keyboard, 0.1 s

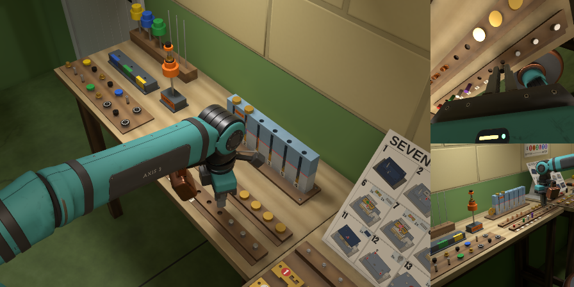R 0 830 663, 0 100 0, 26 0 -97, 11. Camera 885, -1 70 72, 100 1 0

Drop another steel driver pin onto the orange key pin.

> d4 r22 w7 x4
